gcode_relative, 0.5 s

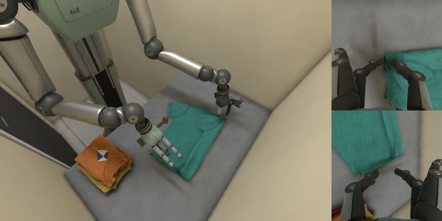R 572 -103 122, 49 10 -87, 87 -10 48, 34, tips 0 -27 145, 23 100 131, 0 25 146, -23 100 132. L 670 294 50, 40 -3 -92, -10 -100 -1, 15, tips 0 19 144, 23 -94 137, 0 -13 145, -23 -96 135. Base. Camera 757 -273 785, -39 41 -82, 74 67 -2

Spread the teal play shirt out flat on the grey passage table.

T1 G91 G1 X0.0 Y0.0 Z0.0 A0.0 B0.0 C0.0 S34.2
T2 G91 G1 X-14.7 Y-1.2 Z33.0 A0.4 B-1.7 C-2.0 S34.0
T2 M100 (index) 0.0 -2.8 -2.4
T2 M100 (middle) 0.0 0.1 0.1
T2 M100 (ring) 0.0 -1.9 -2.1
